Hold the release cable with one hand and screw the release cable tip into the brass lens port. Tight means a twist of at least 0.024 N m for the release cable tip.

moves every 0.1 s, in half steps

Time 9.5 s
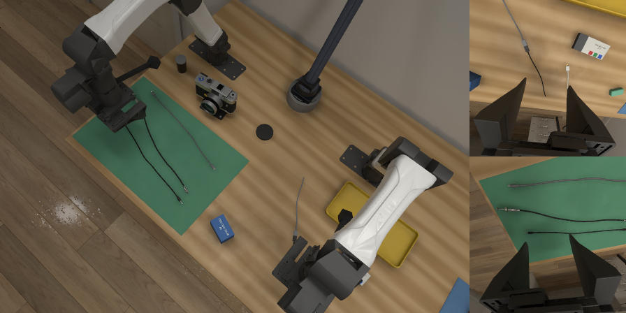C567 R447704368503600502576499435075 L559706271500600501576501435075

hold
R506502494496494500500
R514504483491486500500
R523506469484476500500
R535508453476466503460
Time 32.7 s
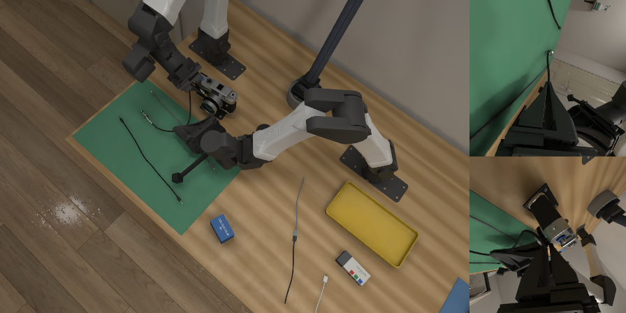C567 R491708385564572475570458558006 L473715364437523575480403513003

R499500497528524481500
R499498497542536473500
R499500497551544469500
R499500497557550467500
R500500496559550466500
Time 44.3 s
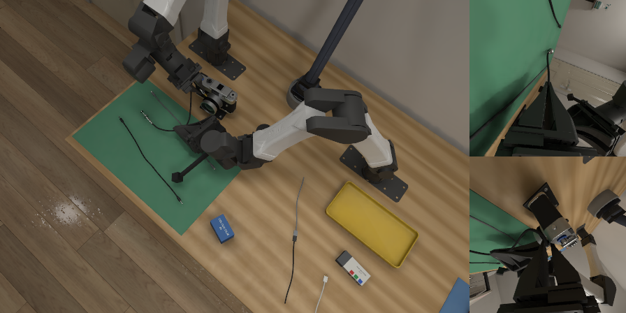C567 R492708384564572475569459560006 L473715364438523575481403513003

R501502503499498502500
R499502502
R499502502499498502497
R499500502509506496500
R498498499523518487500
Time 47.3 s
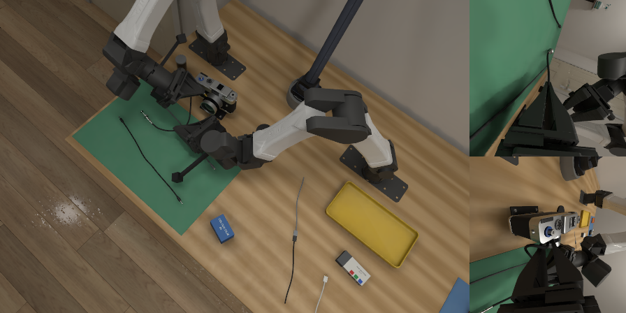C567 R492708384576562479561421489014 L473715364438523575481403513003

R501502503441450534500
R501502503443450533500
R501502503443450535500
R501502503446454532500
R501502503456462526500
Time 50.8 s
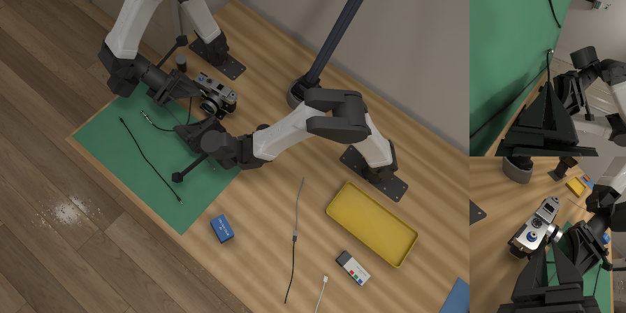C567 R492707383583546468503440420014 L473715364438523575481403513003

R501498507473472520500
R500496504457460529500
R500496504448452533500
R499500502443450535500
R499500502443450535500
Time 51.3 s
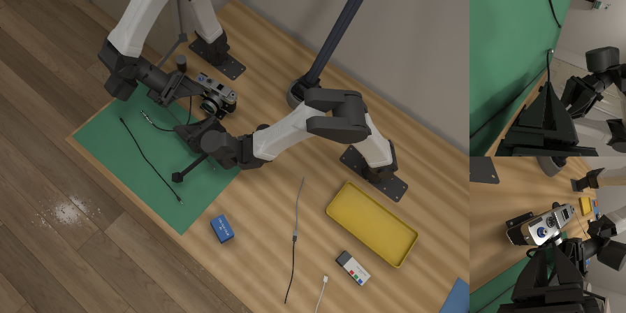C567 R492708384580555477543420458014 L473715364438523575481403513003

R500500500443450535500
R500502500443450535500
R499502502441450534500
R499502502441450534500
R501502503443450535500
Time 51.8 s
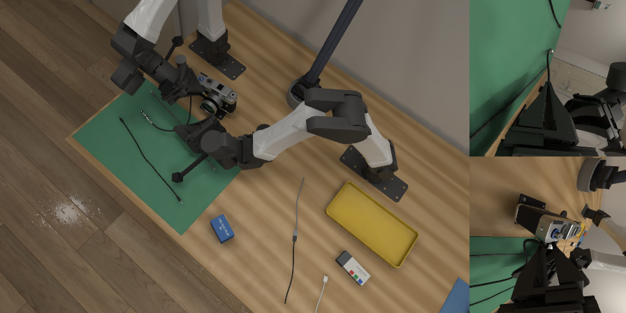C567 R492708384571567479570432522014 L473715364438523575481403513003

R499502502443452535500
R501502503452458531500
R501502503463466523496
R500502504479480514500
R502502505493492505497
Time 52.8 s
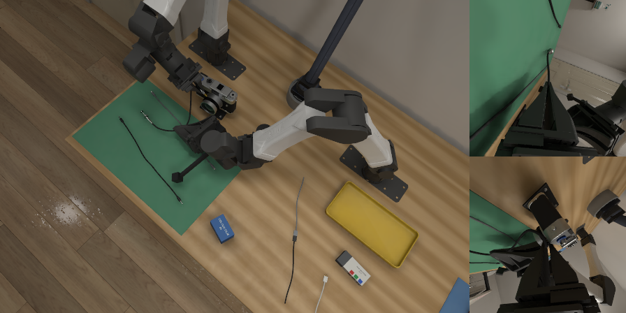C567 R491708384564572474570459559006 L473715364438523575481403513003

R500498500530524482500
R501498498545538472500
R501498498554546468500
R499498497557548467500
R499498497557550465500
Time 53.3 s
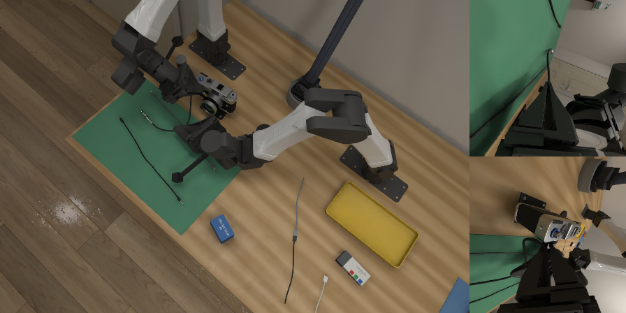C567 R491707384573565479568427510006 L473715364438523575481403513003

R499498497558550463500
R499498497558550463500
R501498498560550464500
R502500501560550464500
R503502499558550463500
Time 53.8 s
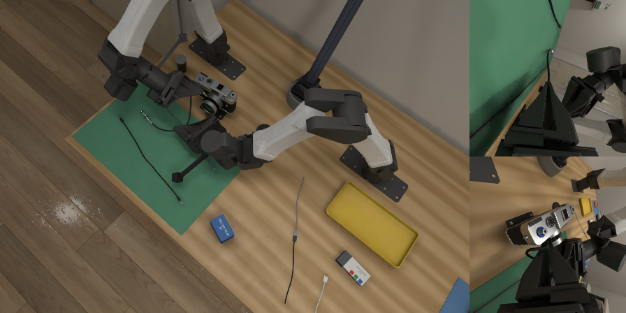C567 R491707384581553475534423447006 L473715364438523575481403513003

R503504499557548467500
R503502499550542470500
R503502499538532475510
R500502500522520485508
R501502503507506495500
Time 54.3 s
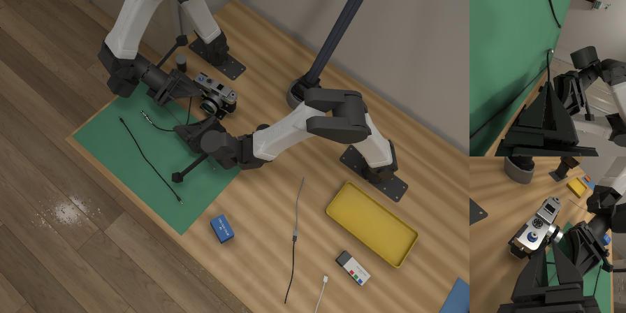C567 R491707384583546468502440420014 L473715364438523575481403513003

R501500503489488508500
R501498503473474517500
R500496504458462527500
R501496503448454533500
R499498502443450535500
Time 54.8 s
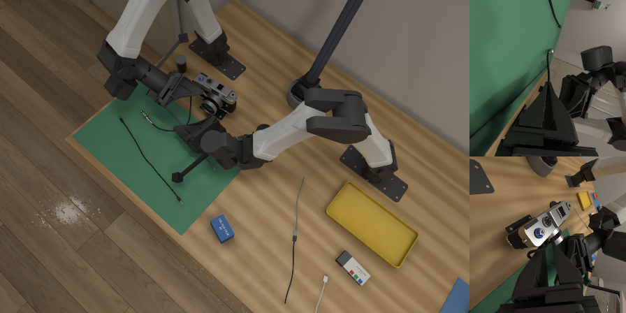C567 R492707384581553476535423447014 L473715364438523575481403513003

R497500501442450537500
R499500502443450535500
R502500501443450535500
R502500501443450533500
R499502502443452535500
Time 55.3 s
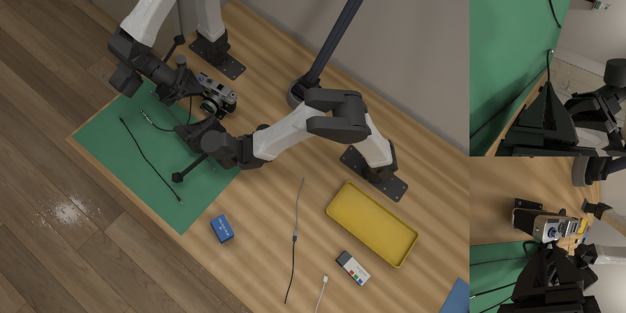C567 R492708384573565480568427509014 L473715364438523575481403513003

R501502503443450535500
R501502503443452533500
R501502503453458529500
R500502504464466521496
R500502504479478514500
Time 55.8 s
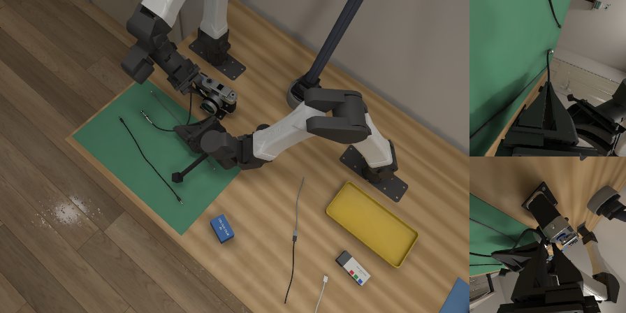C567 R491708384565572474569459559014 L473715364438523575481403513003

hold
hold
hold
R502502505502500501497
hold
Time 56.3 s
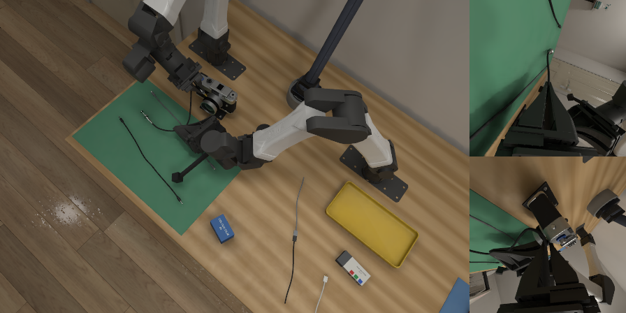C567 R492708384564572474569460560006 L473715364438523575481403513003

hold
R500504504504500500500
R498502504515512492497
R499500502532524483500
R500500500547536473500
R500500500554544468506
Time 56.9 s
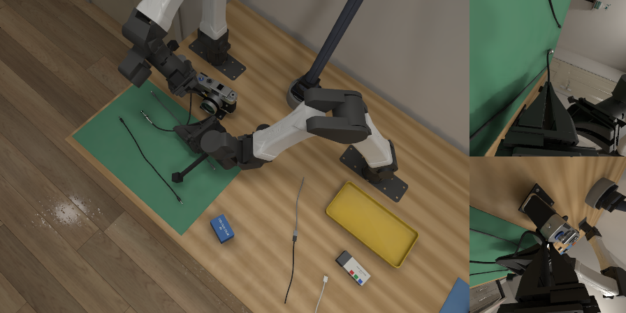C567 R491707384568569477572444541006 L473715364438523575481403513003

R502500501559548466500
R502500501560550464500
R502500501560550464500
R502500501561550463500
R504500502561548463500
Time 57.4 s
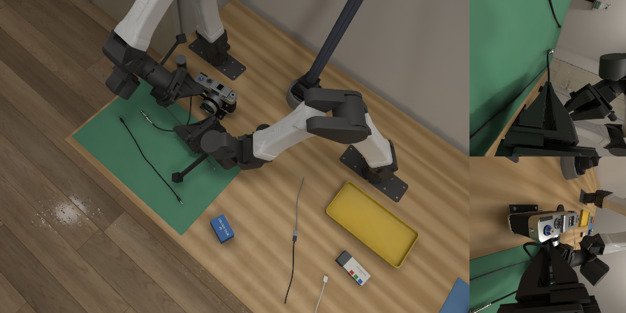C567 R491707384577559477555419477006 L473715364438523575481403513003

R505500503561548463500
R505502503560548464500
R505502503557548465500
R505502503548540469500
R505502503539530474500
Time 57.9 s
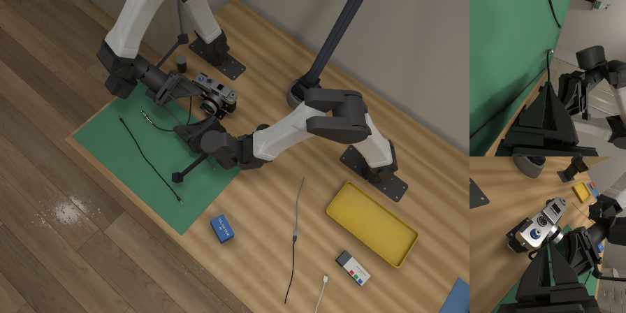C567 R491708384582549470512434426006 L473715364438523575481403513003

R504500502525518484500
hold
hold
R504500502502500496510
R504500502502500496508
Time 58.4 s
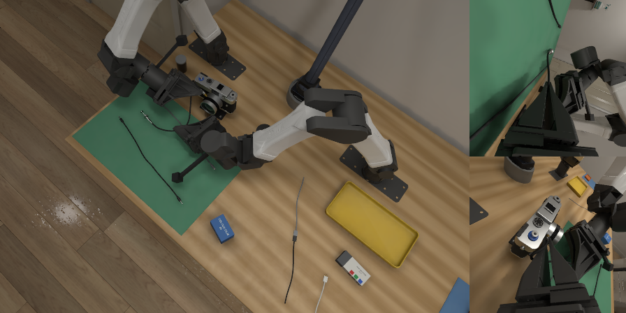C567 R491708384583546468502441420006 L473715364438523575481403513003

hold
hold
R503500504500498500500
R504498505489488508500
R503496506473474517500
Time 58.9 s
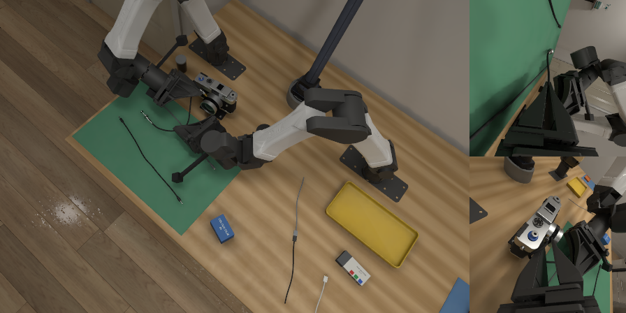C567 R492708384583546469505438421014 L473715364438523575481403513003

R502496505458460527500
R499496502448454533500
R497498501443450535500
R497500501443450535500
R499500502443450535500
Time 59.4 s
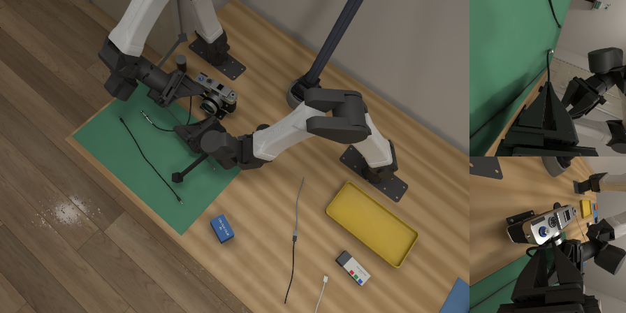C567 R491708384579557478547420464014 L473715364438523575481403513003

R501500503441450534500
R501502503441450534500
R501504503443450535500
R501502503443450535500
R501502503445452534500
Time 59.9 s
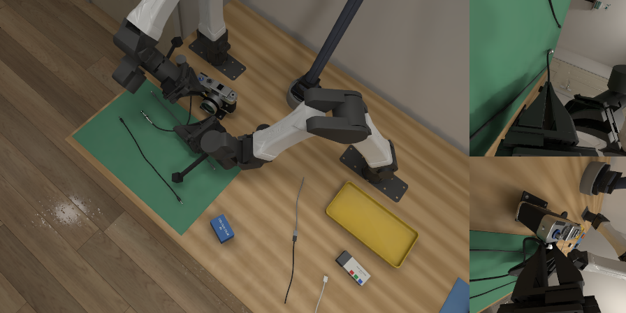C567 R492708384570568478571436529014 L473715364438523575481403513003

R500502504453458529500
R500502504465466522495
R502504505481480515500
hold
R500502504499498502497
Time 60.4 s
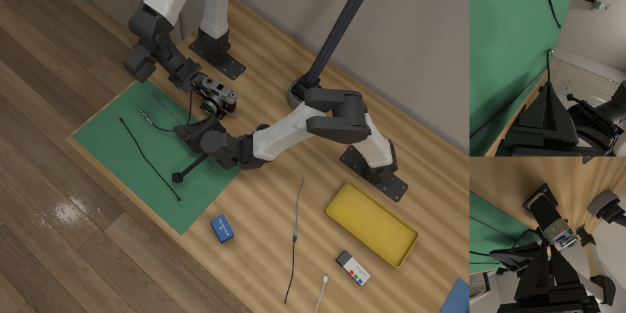C567 R492708384564572474569460560008 L473715364438523575481403513003

hold
hold
R501500503503500499500
R499498502515512492500
R500496500530524482500
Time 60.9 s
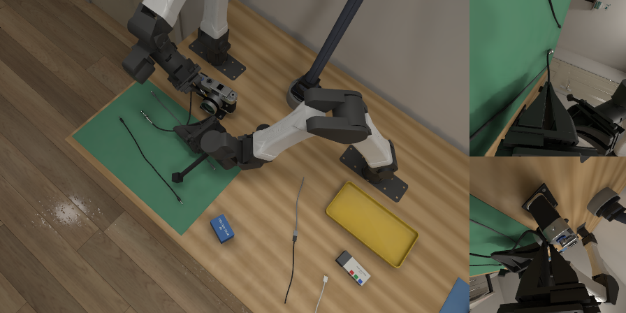C567 R492708384565572475571454554006 L473715364438523575481403513003

R500496500545538472500
R501496498554544468500
R501496498557548465500
R501496498557550465500
R501496498560550464500
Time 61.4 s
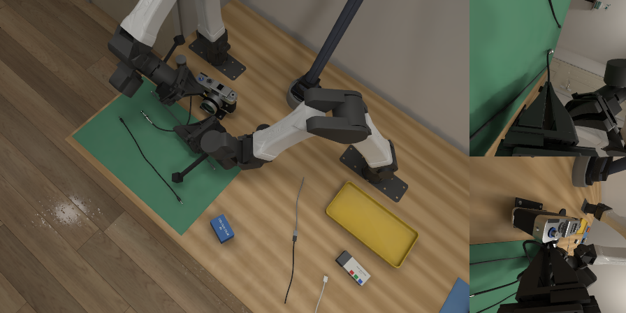C567 R491708384575563479564423497006 L473715364438523575481403513003

R501498498560550464500
R503498499560550464500
R504500502558550463500
R502500501558552463500
R503502499557548465500
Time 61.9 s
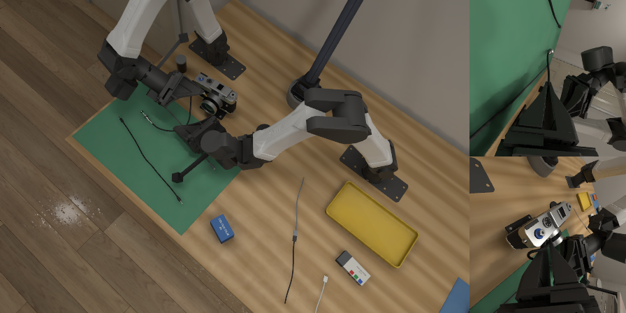C567 R492707384582551473525426437006 L473715364438523575481403513003

R501502498551542469500
R500502500540534476500
R500504500524520486500
hold
hold
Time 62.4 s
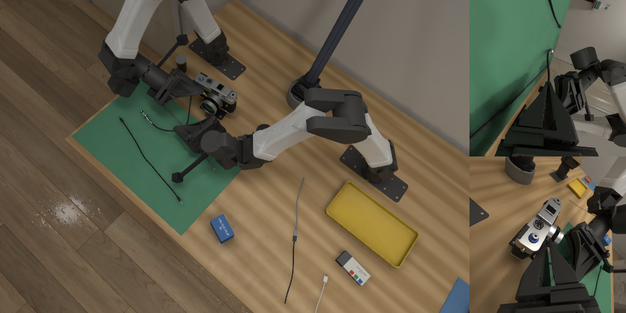C567 R492707384583546469503440420006 L473715364438523575481403513003

R500504500504502497510
R500504500504502497508
R499506506501498503500
R499502506490488510500
R501498507477474517500
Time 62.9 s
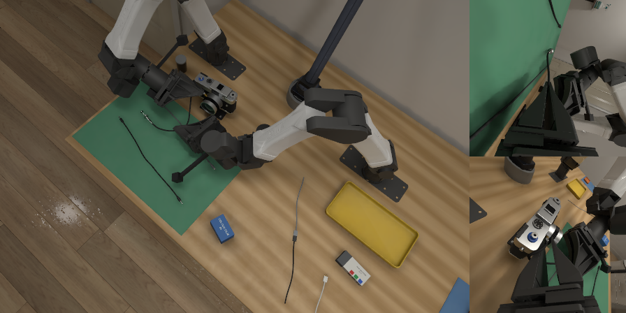C567 R492707384583546469506437423014 L473715364438523575481403513003

R499498506463464526500
R500498504454460530500
R500498504452458531500
R499498502452458531500
R498498499456462526500
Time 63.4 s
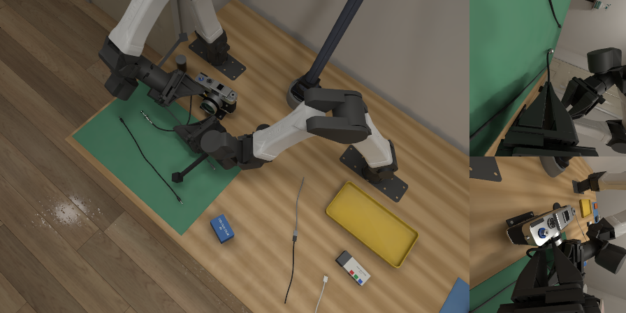C567 R492707384580556477545420461014 L473715364438523575481403513003

R498500499465470522495
R498500499479484514500
R498500499492494507497
hold
R498500499500500500500
R500500500511510492500
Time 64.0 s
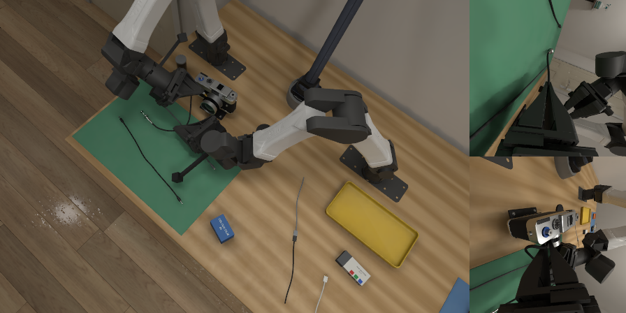C567 R491707384578559478554420475006 L473715364438523575481403513003

R504500500527522483500
R504500500542534473504
R504500500548540469500
R503500499551542469500
R503502499550542470500
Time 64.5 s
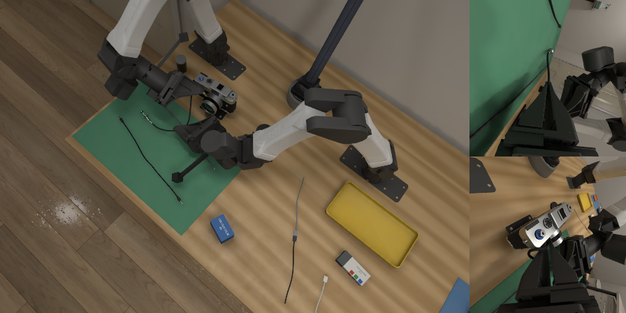C567 R492707384582551474527426439006 L473715364438523575481403513003

R501502498545538472500
R501502498535530478500
R501504498521518486500
hold
hold
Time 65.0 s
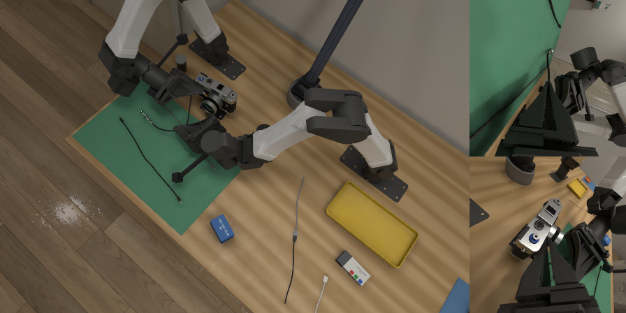C567 R492707384583546469503440420006 L473715364438523575481403513003

R500504500503502499510
R500504500503502499508
hold
hold
R501502507
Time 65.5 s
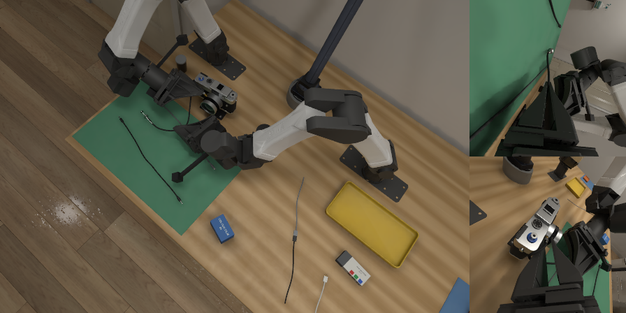C567 R492707384583546467502440420014 L473715364438523575481403513003

R493494512504504505500
R485484519503508511500
R476476523501514519500
R469468529503518524500
R462456532506524526500 L496500491494498499500
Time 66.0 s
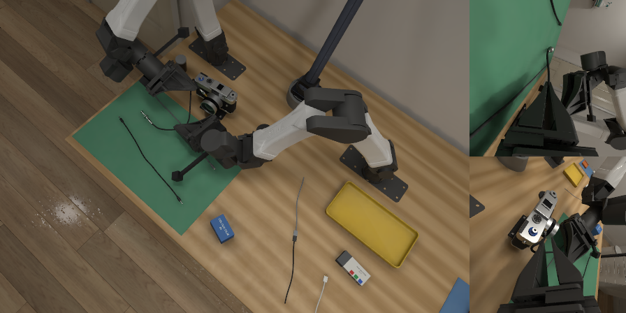C567 R486703386571556457502438421014 L473715365439523576481403513003

R465452531505526525500 L498504492489498494500
R478450520502522522500 L498508492485496490500
R483450511498522520500 L496508491483496489500
R479446505494522524500 L496506495482498490500
R478446504494524524500 L497504501484500491500
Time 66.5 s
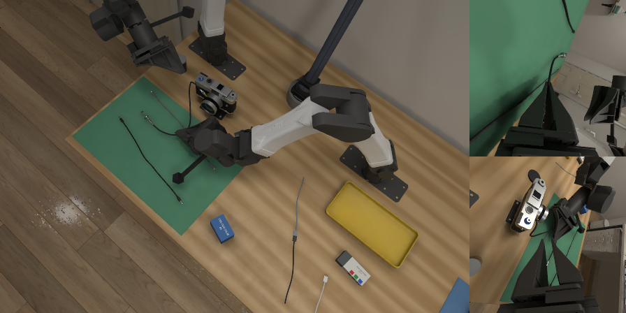C567 R479692389547568444499436423014 L474719364441538571470408525003

R479452500493520521500 L498502504488500493500
R484460500494518519500 L497500501491500495519
R490470501495512513500 L498496499494500499500
R493478501495508509500 L499490497
R496486500 L509490487499500502500
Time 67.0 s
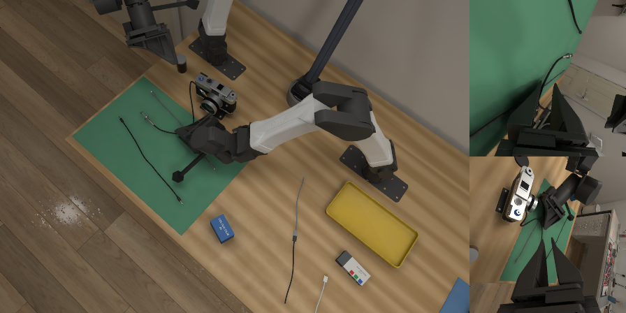C567 R475685389531571437499433425014 L474720363443544569467410530022

L522488476500500500500
R501494498500502500500 L535480460
L541466449500498500500
R500496500 L539452453503496499500
L535442460504496500500
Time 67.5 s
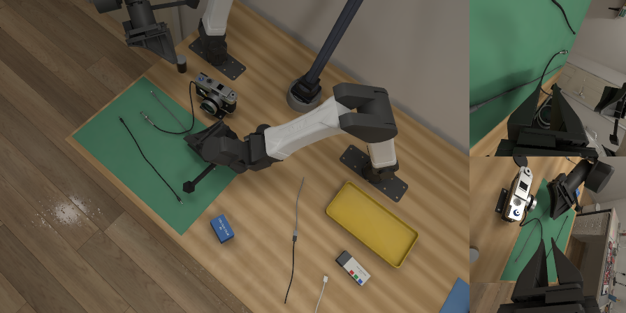C567 R475685389531571437498434425014 L482713353442543569466410528022

L531446469
L526456473503498499500
L518470483503498499500
L513480489
hold
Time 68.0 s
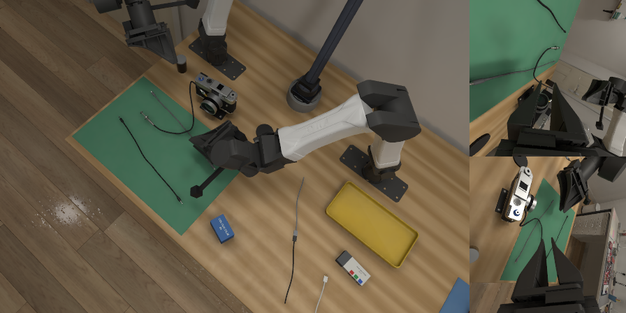C567 R475685389531571437498434425014 L486705348441542569466410526022

L505494496
hold
hold
hold
hold
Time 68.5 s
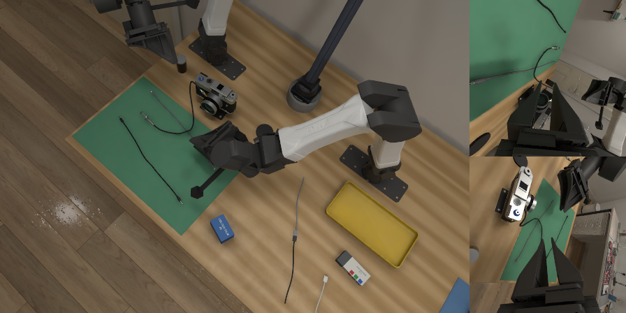C567 R475685389531571437498434425014 L486705348441542568465410526022

hold
hold
hold
hold
hold
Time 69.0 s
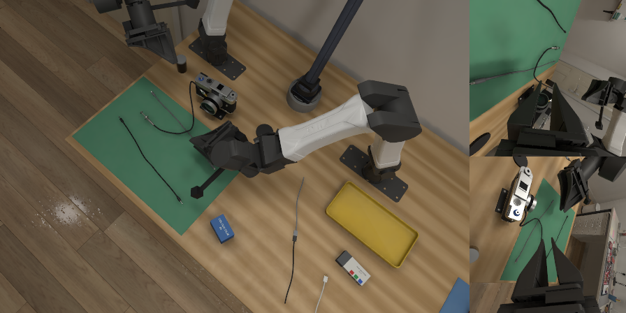C567 R475685389531571437498434425014 L486705348441542568465410526022

done
